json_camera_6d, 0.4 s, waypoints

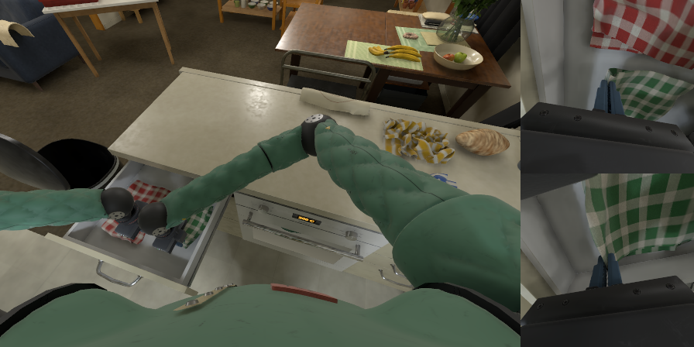R -280 240 743, 0 57 82, 30 -78 55, 5. L -399 201 755, 0 57 82, 30 -78 55, 2. Base. Head 0 55. Camera 1581, 0 -57 -82
{"right": {"position": [-0.280, 0.240, 0.743], "rotation": [-0.955, -0.245, 0.169, 0.298, -0.783, 0.546], "gripper": 0.005}, "left": {"position": [-0.399, 0.201, 0.755], "rotation": [-0.955, -0.243, 0.168, 0.295, -0.782, 0.549], "gripper": 0.002}, "base": [0.000, 0.000, 0.000], "head": [-0.002, 0.959]}

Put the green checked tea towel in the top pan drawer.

{"right": {"position": [-0.280, 0.245, 0.743], "rotation": [-0.955, -0.245, 0.169, 0.298, -0.783, 0.547], "gripper": 0.007}, "left": {"position": [-0.399, 0.206, 0.756], "rotation": [-0.956, -0.242, 0.168, 0.295, -0.783, 0.548], "gripper": 0.002}, "base": [0.000, 0.000, 0.000], "head": [-0.002, 0.959]}
